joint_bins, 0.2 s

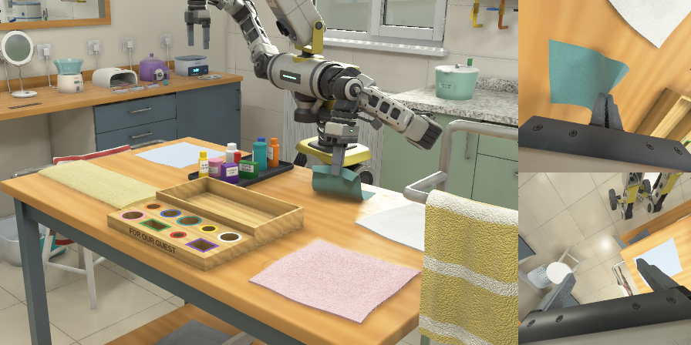R joints 14 127 20 105 -43 109 -154, 271 -352 318, 0 0 -100, 0 100 0, 110. L joints -30 68 55 118 75 -109 -57, 303 495 80, 19 9 -98, 88 43 21, 3. Torso joints 334. Base. Camera 1258 1648 553, -50 -81 -31, -85 53 1

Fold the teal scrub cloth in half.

128 128 128 129 128 128 128 255 112 118 147 145 126 129 130 0 129 128 128 128
